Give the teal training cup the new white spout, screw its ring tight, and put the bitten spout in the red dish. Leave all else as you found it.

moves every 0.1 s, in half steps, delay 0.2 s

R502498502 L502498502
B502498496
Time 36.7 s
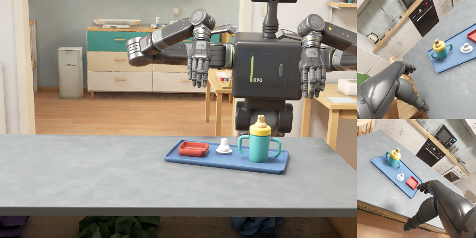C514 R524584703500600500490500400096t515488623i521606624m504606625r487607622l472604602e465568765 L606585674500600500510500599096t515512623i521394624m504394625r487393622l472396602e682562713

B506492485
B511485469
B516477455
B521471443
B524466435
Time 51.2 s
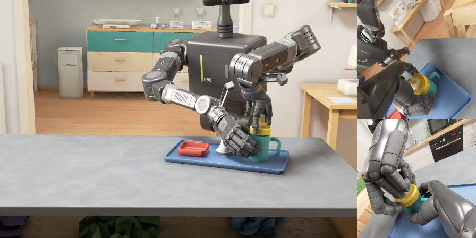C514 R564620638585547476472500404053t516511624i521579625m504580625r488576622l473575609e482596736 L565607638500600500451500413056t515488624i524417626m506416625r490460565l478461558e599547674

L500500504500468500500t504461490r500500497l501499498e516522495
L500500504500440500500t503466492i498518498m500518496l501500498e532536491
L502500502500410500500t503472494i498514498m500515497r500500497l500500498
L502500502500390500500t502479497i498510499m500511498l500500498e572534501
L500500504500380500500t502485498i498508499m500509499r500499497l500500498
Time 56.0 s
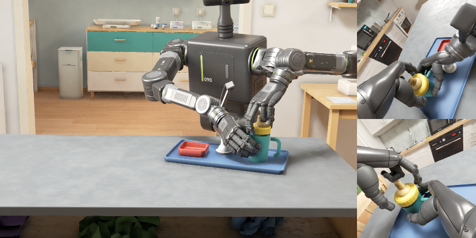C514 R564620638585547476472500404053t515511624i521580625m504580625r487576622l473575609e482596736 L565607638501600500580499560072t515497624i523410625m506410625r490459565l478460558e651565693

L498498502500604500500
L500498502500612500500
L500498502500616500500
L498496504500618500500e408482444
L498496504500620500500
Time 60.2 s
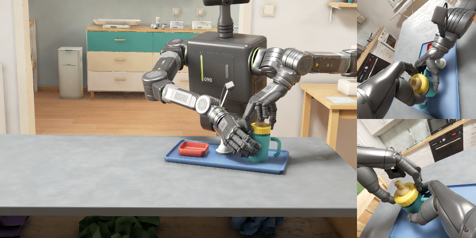C514 R564620638585547476473500404053t515511624i521579625m504580626r488577621l473575609e482595736 L565607638500600500590500544055t516488624i524418625m506418625r490458556l478458551e650564692

L498496500500398500500t500479497i499510499
L498496500500392500500t501479497
L500496500500386500500
L500496500500382500500i498510499
L500496502500380498500
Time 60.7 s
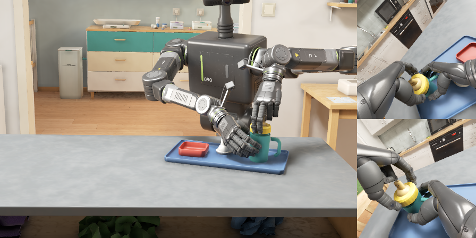C514 R564620638585547476473500404053t515511624i521579625m504580626r488576621l473575609e482595736 L565606638500600501526499597056t515489624i524418625m507418625r490457556l478458551e646561689

L500496502500386498500e400452458
L500496502500406498500
L500496502500432498500
L500496502500464500500
hold
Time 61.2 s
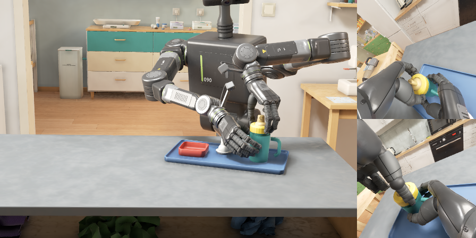C514 R564620638585547476473500404053t515511624i521579625m504580626r488576621l473575609e482596736 L565606638500600500437500578056t515489624i524418625m507418625r490457556l478458551e625550679

hold
Lt502480497i499509499m500510498
Lt501491500i500504500m500505500
Lt500501500i500499500m500499500
L500496502500506500500t500501500
L500496502500524500500t500501500i500498500m500498500
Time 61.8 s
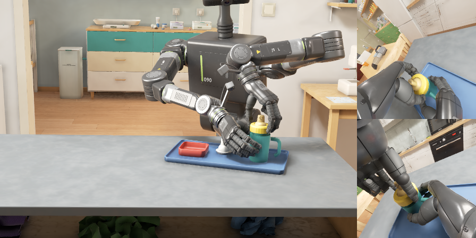C514 R564620638585547476473500404053t515511624i521579625m504580626r488576621l473575609e482596736 L565606638500600500426500567057t515490625i524418625m507417626r490457556l478458551e621549678

L500496504500546500500t500501500i500498500m500498500e538508513
L500498504500574500500t500503500i500496500m500496500
L500498504500598500500t500506500i500494500m500494500r500502504l501502503
L500498502500612500500t500505500r500501504l500501503e594544544
L500498502500614500500r500502507l500502505
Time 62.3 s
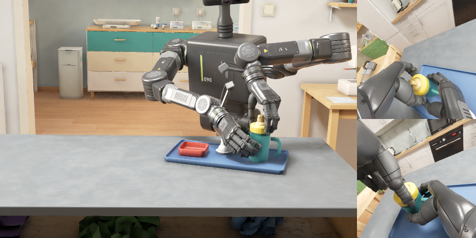C514 R564620638585547476473500404053t515511624i521579625m504580626r488576621l473575609e482595736 L565606638500600500464500593067t515494625i524413625m507412626r490458557l478459552e633553682

L500498504500612500500l500501503
L500498504500610502500r500500503
L500496502498606502500r500500502l501500502
L500496502498600502500t500499500r500500502
L500496502500594502500r500500502
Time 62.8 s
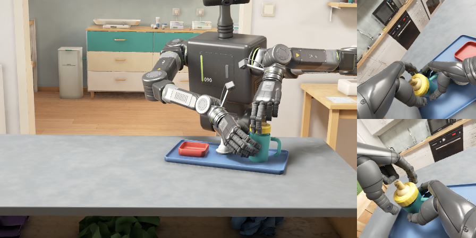C514 R564620638585547476472500404053t515511624i521579625m504580625r488576621l473575609e482596736 L565606638501600500555499584072t515497625i524410625m507410626r490459564l478460557e650564691

L500498500500594502500l500500502e494496498
L500498500500596502500r500500501
L500496502500600502500
L498498504500606500500
L498498502500610500500
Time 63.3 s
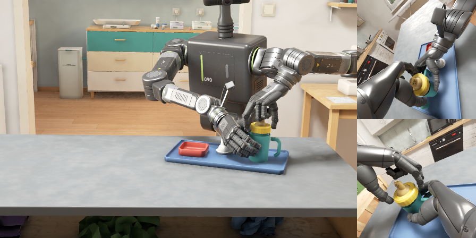C514 R564620638585547476472500404053t515511624i521579625m504580626r488576621l473575609e482595736 L566606638500600500599500517072t515497625i524410625m507409626r490460566l478460560e647564690

L498498502500614500500
L498498502500614500500
L498496504500614500500
L500498504500614500500e396486456
L500498504500614498500
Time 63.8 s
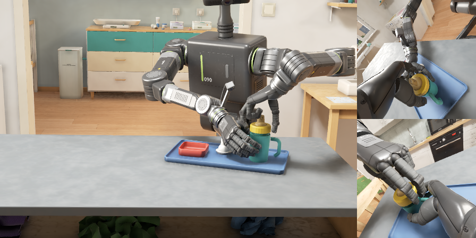C514 R564620638585547476473500404053t515511624i521579625m504580625r488576621l473575609e482595736 L565606638500600500577500437072t515497625i524410625m507409626r490460566l478460560e632562680

L500498502498602498500
L500498502498590498500e425474485
L502498502500578498500e432444497
L502494502498570498500e438438506
L500496502498556498500e450452506
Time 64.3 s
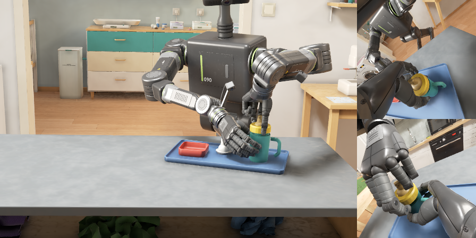C514 R564620638585547476473500404053t515511624i521579625m504580625r488576621l473575609e482596736 L565606638499600500502500400072t515497625i524410625m507409626r490460566l478460560e611558672

L500498502500534498500
L500496502
hold
hold
hold
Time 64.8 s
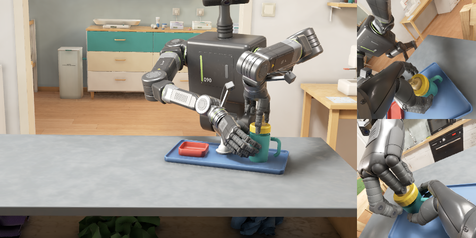C514 R564620638585547476473500404053t515511624i521579625m504580625r488576621l473575609e482596736 L565606638500600500469500405072t515497625i524410625m507409626r490460566l478460560e601548673

Lt500495500i500506500m500506500
Lt500489500i500511500m500511500
L500498502500498500500i500505500m500505499r500500499l501500499
Lt500501500r500501500l500501500
Lt501489499i499507499m500507498r500500499l500500499
L502498504498494500500t502472495i499516498m499516497r500500497l500500498
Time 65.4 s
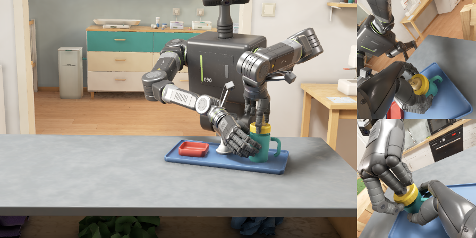C514 R564620638585547476472500404053t515511624i521579625m504580625r488576621l473575609e482596736 L565606638500600500470500405059t515490625i524416625m507415625r490460566l479461559e601549673

L500498504498476500500t504457488i498523496m499523494
L500498504500454500500t504459489i498521497m499521495r500500497l501499497e530524497
L500498502500426500500t503462490r500500497
L502498502500402500500t502467493i498518498m500518497l501499498e574534505
L500498502500390502500t502474495i499514498m500515497r500500497l500500498
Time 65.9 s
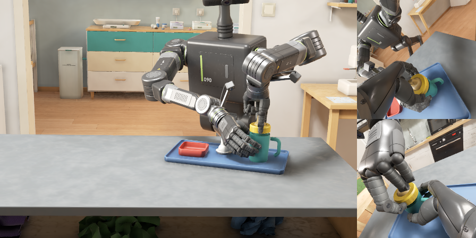C514 R564620638585547476473500404053t515511624i521579625m504580626r488576621l473575609e482596736 L565606638500600500491500400054t515488625i524419625m506418625r490460562l479460556e604550673

L500498502500386502500t501482497i499511499m500511498l500500498e603530524
L500498502500384500500t501487498i499508499m500509499r500499497l500500498
L500498502498386500500t501490499i499507499m500507499l500499498
L500498502498386500500i499506500r500499498l500499498
L502498502498386502500t501485499i499508500m500509499r500499499
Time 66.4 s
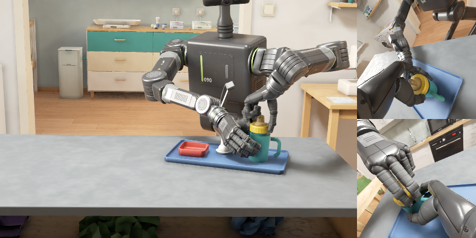C514 R564620638585547476473500404053t515511624i521579625m504580626r488577621l473575609e482596736 L565606638501600500581500441056t515489624i524419625m506418625r490459558l478459553e631558679

L502498500498388502500t501479497i499512499m500512498e580524553
L502498500498394500500t502476497i499514499m500513498r500499499
L500498502498398500500i498514498r499499499
L500498502498402500500
L500498502498404500500t501478497i498512499
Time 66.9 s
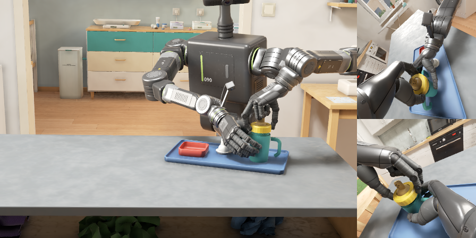C514 R564620638585547476473500404053t515511624i521579625m504580626r488576621l473575609e482595736 L566606638500600501598500521055t515489624i525419626m507418625r490458556l478459551e647562689

L500498502500406500500
L500498502500402500500e490498490
L500498502500396500500t501479497m499511498
L500498502500390500500
L500498502500386500500
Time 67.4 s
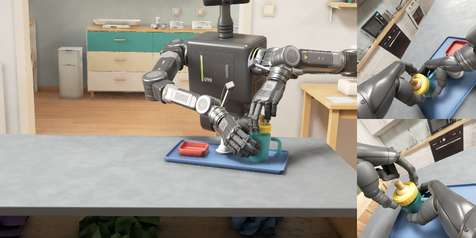C514 R564620638585547476473500404053t515511624i521579625m504580626r488576621l473575609e482596736 L566606638500600500551500586055t515489624i524419626m507418625r489458556l478459551e650564692

L498498500500386498500
L498498502500386498500
L500498502500388500500e406456458
L500498502500406500500
L500496502502432500500
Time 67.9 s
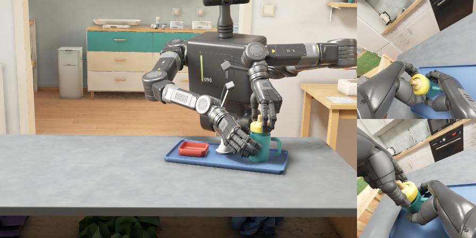C514 R564620638585547476473500404053t515511624i521579625m504580625r488576621l473575609e482596736 L566606638500600500459500591055t515489624i524419626m506418625r489458556l478459551e634555682

R498502502 L500494504502462500500
L500490504
Lt500479497i499511498m501511498
hold
hold
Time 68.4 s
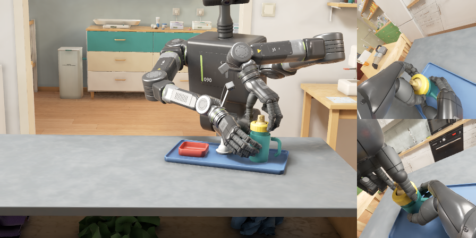C514 R564620638585547476473500404053t515511624i521579625m504579625r488576621l473575609e482596736 L566605638499600500425500567055t516489624i524419626m506418625r489458556l478459551e622551677

L498488502e500488504
L500478502500504500500i499510499e504486506
L500462502500514500500t500480497m500510498
L500452502500522500500
L502446502498530500500
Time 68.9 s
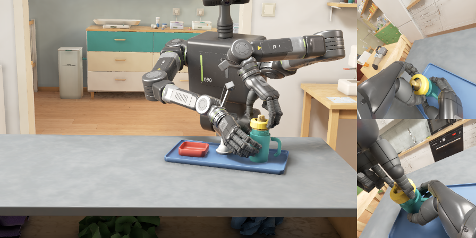C514 R564620638585547476473500404053t515511624i521579625m504579625r488576621l473575609e482595736 L566601638500600500428499569055t514489624i524419625m507418625r489458556l478459551e623548678

L508446502498532498500t502479497
L528454503500530500500
L554466504500524500500
L584478505500516500500
L602490508500512500500
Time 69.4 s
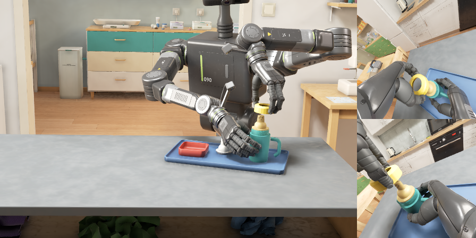C514 R564620638585547476473500404053t515511624i521579625m504579625r488576621l473575609e482595736 L569591638500600500445500584055t514489624i524419625m507418625r489458556l478459551e629548682

L612498508500510500500
L608506506500510500500
Rt500525496i500485497m500492498r500498500 L588524505
L566548504500504498500
L536578503500504498500t503480498r500499500
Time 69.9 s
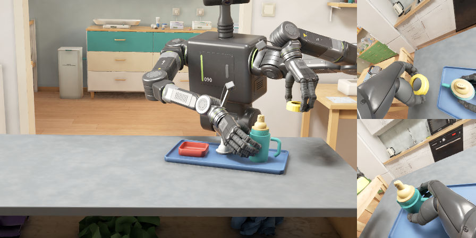C514 R564620638585547476472500404053t515511624i521579625m504579625r488576621l473575609e482595736 L594590639499600500454500589055t514489624i524419625m507418625r489458556l478459551e650561693

L516600503
Rt499527496 L502612502
L500610504t501479497
L500600504
L500584504
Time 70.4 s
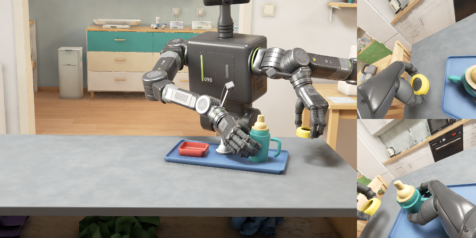C514 R564620638585547476473500404053t516511624i522579625m504579625r488576622l473575609e482595736 L601612639500600500456500590055t516490624i524419625m507419625r490457556l478459551e658573700

L498558502
L498536502
L498518502
L500510502
hold
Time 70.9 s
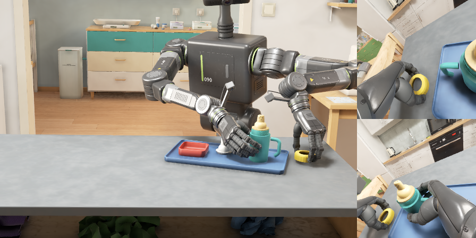C514 R564620638585547476473500404053t516511624i522579625m504579625r488576622l473575609e482595736 L601629639500600500456500590055t516490624i524419625m507419625r490457556l478459551e659575701

hold
hold
Rt499513499i499492499m500496499r500499500 Lt500489500i499505500m500505500
Rt500499500i500499500m500499500r500499500 Lt500499500i500501500m500501500
Ri500501500m500501500r500501500l500501500 Lt500501500i500499500m500499500
Rt500499500i500502500m500502500r500502500l500502500 Lt500501500i500498500m500498500
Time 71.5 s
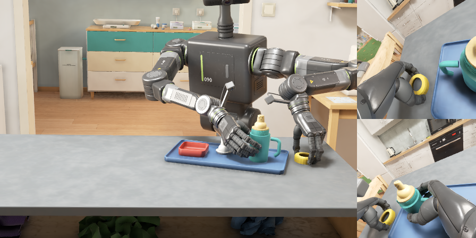C514 R564620638585547476472500404054t516510625i522579625m504580625r488576622l473575609e482595736 L601630639500600500456500590056t515490624i524419625m507418626r490457556l478459551e659575701

R500498504t500499500i500502500m500503500r500503500l500503500 L500488502t500501500i500498500m500498500
R498494504t500498500i500503500m500503500r500504500l500504500 L498474504t500502500i500497500m500497500
R494490506t499494500i500508500m500508500r500512500l500512500 L488456504500502500500t500506500i500493500m500493500r500502503l500501501
R486486507t499489500i500513500m500513500r500516500l500516498 L474440503500506500500t500505500m500494500r500501503l501502505
R474480511t499488500i499513500m500515500r500515500l500516497 L452426500498510500500t500503500r500502507l500501504
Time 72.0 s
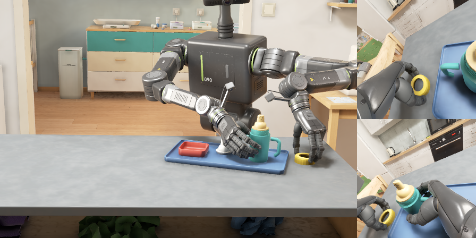C514 R564620638585547476472500404064t516506625i522585625m504585625r488583622l472582609e481596736 L601626639500600500456500590066t515494624i524414625m507413626r490458557l478459552e659575701

R460474512i499509500r500510500 L432420501500514500500
R451462516 L418418501500516500500r500500503l500500502
R445452518m500501500l500503499 L412418501500518500500r500500502
R441436520 L410416501500518500500r500500502l501500502e444440458
R439426522 L414418501500518500500i499500500
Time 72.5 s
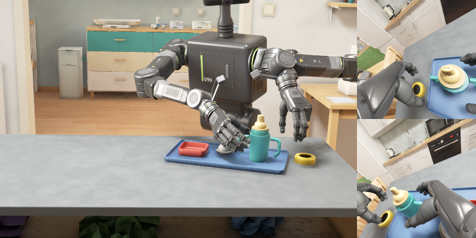C514 R555615640585547476472500404090t515494625i521599625m504599625r487599622l472598606e474593738 L586609639500600500466500594072t515497624i524410625m507410626r490459564l478460556e652568694

R431426525 L422428501500518500500t500499500r500500501l500500502
R421442527 L434448504500514500500
R409466531 L456474502500510500500
R397486534 L476492501l501501501
R389500536
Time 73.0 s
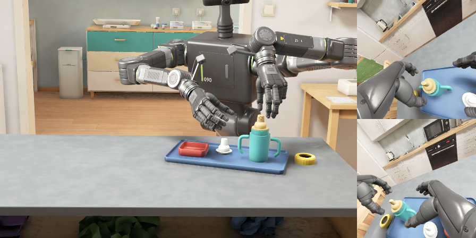C514 R538600645585547475472500404090t515494625i521599625m504599625r487599622l472599605e459583743 L567593639500600500479500598072t515497624i523410625m507410626r490459566l478460559e639555685

R388506538
R388508538
R386510538
R386510538
R389510536
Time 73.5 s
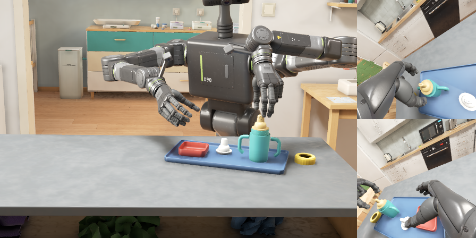C514 R511600654585547475472500404090t515494625i521599625m504599625r487599622l472599605e441583757 L566593639500600500481500598072t515497624i523410625m507410626r490459566l479461560e637554684

R393508536
R399506532
R421504527
R447502518
R476502511
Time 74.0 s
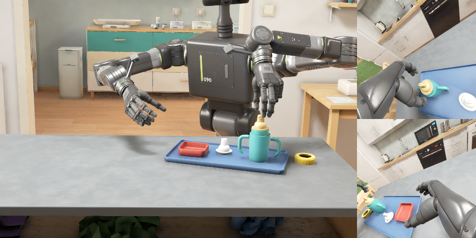C514 R484603662585547476472500404090t515494625i521599625m504599625r487599622l472599605e432590772 L566593639500600500481500598072t515497624i523410625m507410626r490459566l479461560e637554684

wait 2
R500498502
hold
L498500504t500495500i500505500m499505500
L498508502
L498520502t500495500i500505500m500505500
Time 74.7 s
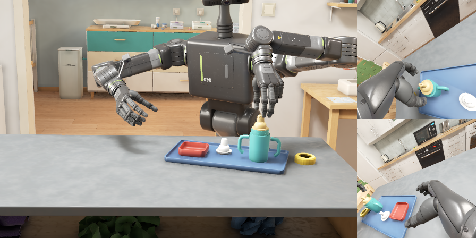C514 R479603663585547476472500404090t515494625i521599625m504599625r487599622l472599605e430592775 L566593638500600500481500598071t515496624i523410625m507410626r490459566l479461560e637554684

L500532500t500495500i500505500m500505500
L500536500i500502500m500502499
L500534502t500483499i500508500m500508499r500500498l500499498
L498526502t500498500i500501500m500501500r500500501l500499500
L500514502r500500501
